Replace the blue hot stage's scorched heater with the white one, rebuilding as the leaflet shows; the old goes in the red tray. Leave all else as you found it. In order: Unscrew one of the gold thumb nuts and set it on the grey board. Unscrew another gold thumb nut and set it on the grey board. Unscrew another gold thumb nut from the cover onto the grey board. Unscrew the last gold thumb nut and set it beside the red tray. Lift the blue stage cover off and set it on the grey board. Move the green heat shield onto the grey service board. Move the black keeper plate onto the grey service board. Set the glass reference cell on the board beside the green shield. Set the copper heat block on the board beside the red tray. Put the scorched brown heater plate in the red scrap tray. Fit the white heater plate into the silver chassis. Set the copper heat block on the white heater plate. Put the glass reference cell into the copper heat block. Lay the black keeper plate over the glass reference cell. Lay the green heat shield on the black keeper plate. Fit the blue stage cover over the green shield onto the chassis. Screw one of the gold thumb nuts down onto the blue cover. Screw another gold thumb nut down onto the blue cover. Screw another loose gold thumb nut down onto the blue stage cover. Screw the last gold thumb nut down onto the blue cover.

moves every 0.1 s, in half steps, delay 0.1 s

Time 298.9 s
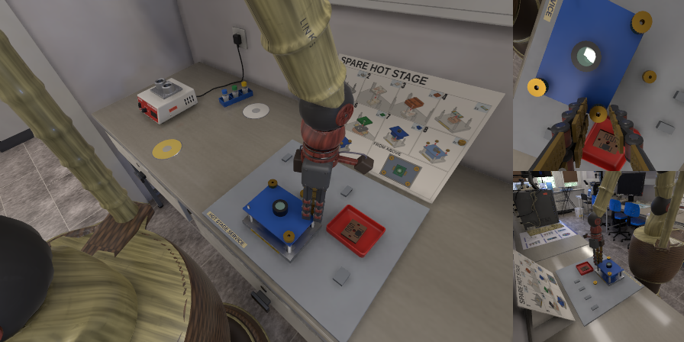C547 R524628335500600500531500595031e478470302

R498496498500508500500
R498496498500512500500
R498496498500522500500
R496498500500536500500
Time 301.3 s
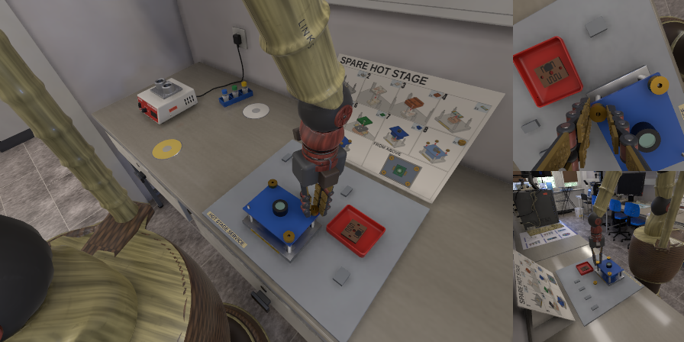C547 R524628335500600500404500473023e478470302

R496496498500618500500
R496496498500610500500
R496496498500570500500
hold
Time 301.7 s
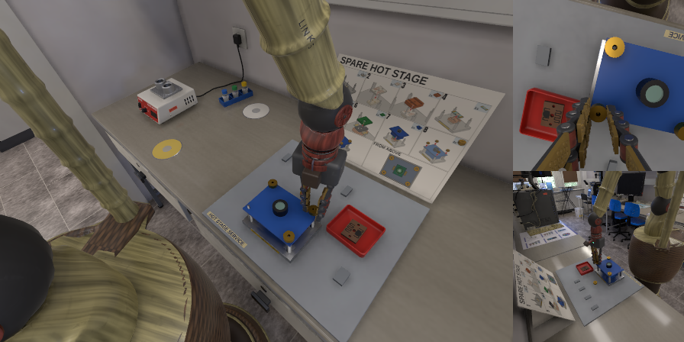C547 R524628335500600500417500556023e478470302

hold
hold
R496496498500498500508
R496496500500492500500
R496496500500476500500
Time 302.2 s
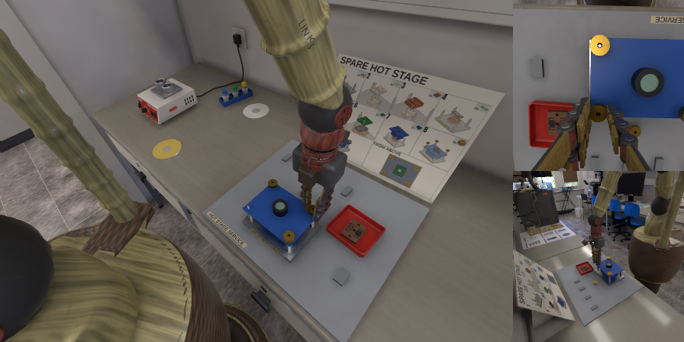C547 R524628335500600501424500565023e478470302

R496496500500454500500
R496496498498422500500
R498496498498396500500
R498498500500384500500
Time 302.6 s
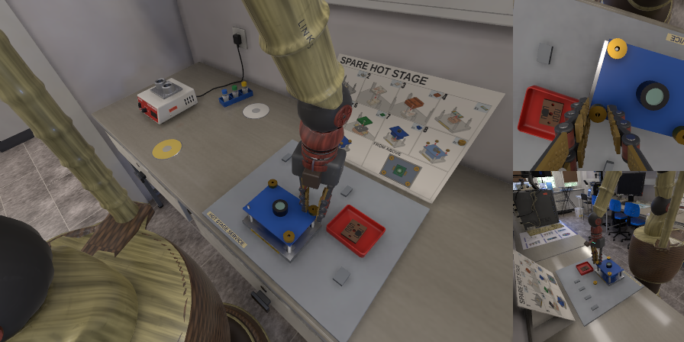C547 R524628335500600500407500536029e477470302

R498498498500382500500
R498496498500380500500
R498496498500380500500
R498496498500382500500
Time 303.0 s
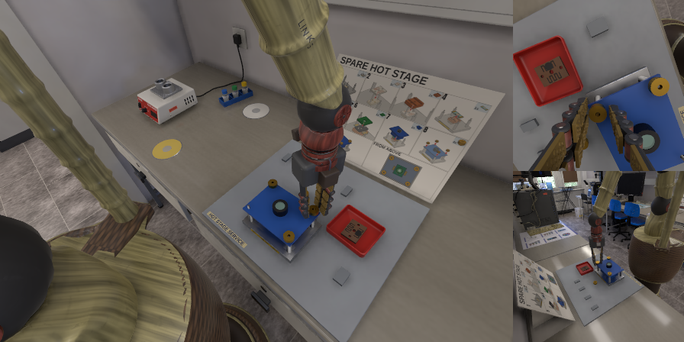C547 R524628335500600500413500450031e478470302

R498496498500382500500
R500496498500382500500
R498498498500382500500
R498498500500382500500
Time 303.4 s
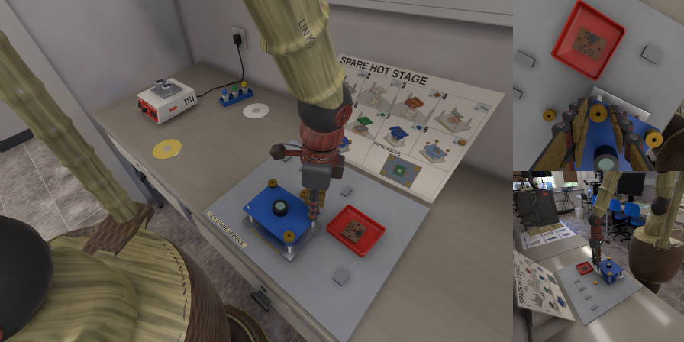C547 R524628335500600500484500401031e478470302

R498496500500382500500
R498496500500382500500
R498496498500382500500
R498498498500380500500
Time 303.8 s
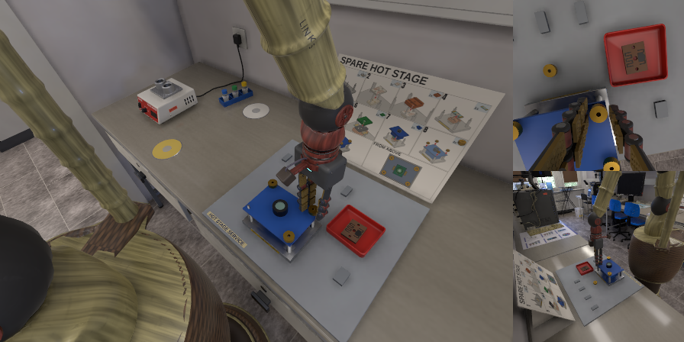C547 R524628335500600500566500425031e478470302

R498496500500380500500
R498496500500382498500
R498496500500382498500
R496498498500382500500
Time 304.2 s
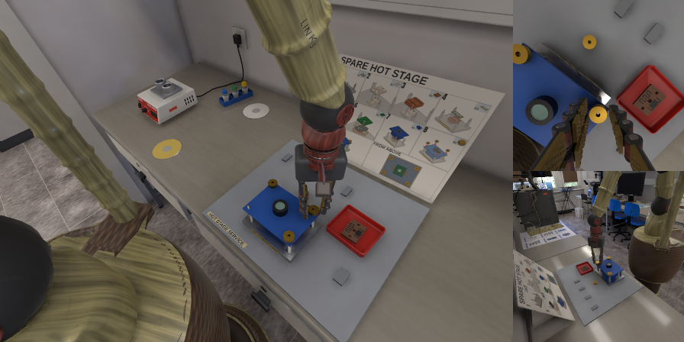C547 R524628335500600500600500505031e478470302

R498496500500382500500
R498496500500382500500
R498496500500390500500
R496498498500430500500
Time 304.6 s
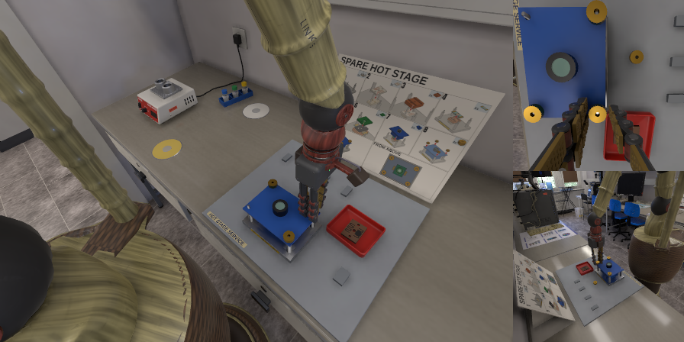C547 R524628335500600500559500581031e478471302

hold
hold
hold
R498496500500502498489
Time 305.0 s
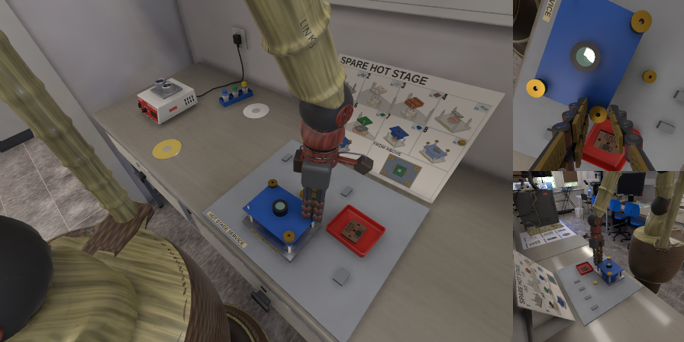C547 R524628335500600500532500595031e478471302

R498496500500504498500
R498496498500508500500
R498496498500514500500
R498496498500522500500
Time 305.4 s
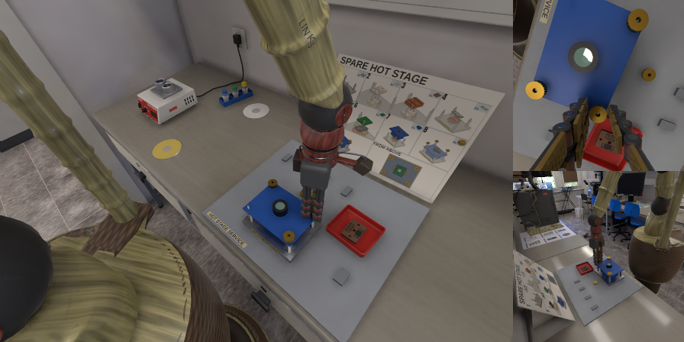C547 R524628335500600500536500593026e478471302

R498498500500536500500
R498498498500570500500
R498498498500600500500
R498498498500614500500
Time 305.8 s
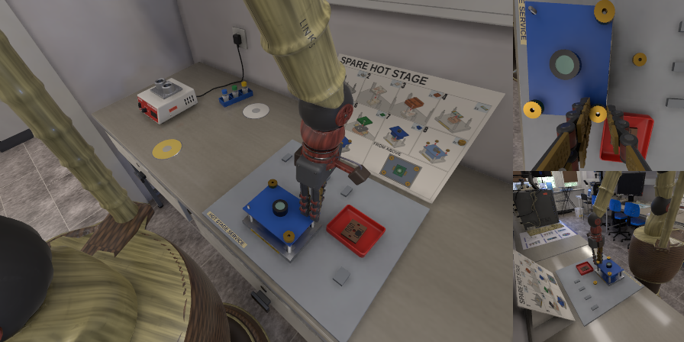C547 R524628335500600500570500571023e478471302

R498498498500618500500
R498498498500620500500
R498498498500620500500
R496498498500618500500
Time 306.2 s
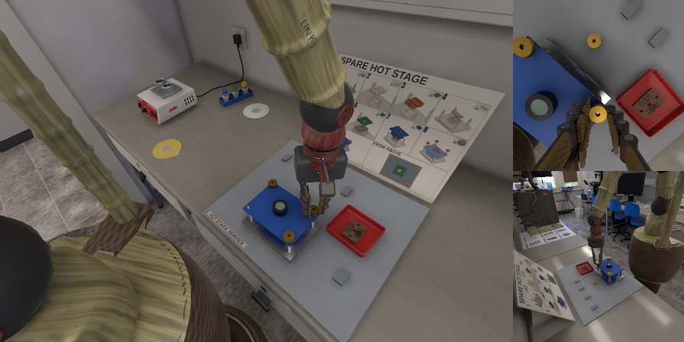C547 R524628335500600500600500491023e478471302

R496498498500618498500
R496498498500618498500
R496498500500618500500
R496498500500620500500
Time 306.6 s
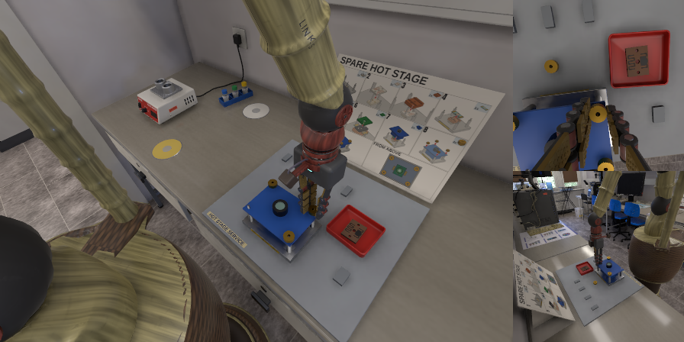C547 R524628335500600500556500417023e478471302

R496498500502620500500
R496498500502618500500
R498496500500618500500
R498496500500618500500
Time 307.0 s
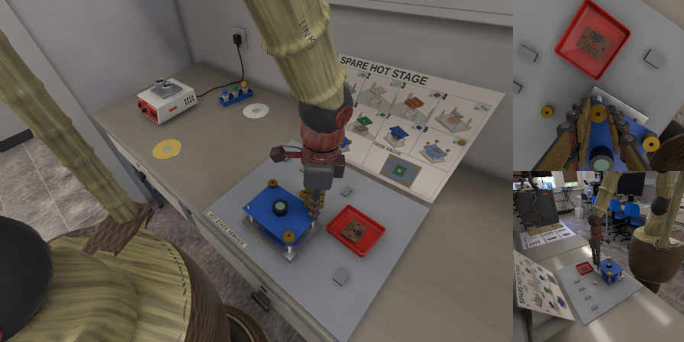C547 R524628335500600500470500405023e478471302

R498496500500618500500
R498496500500620500500
R498496500500620498500
R498498500500618498500
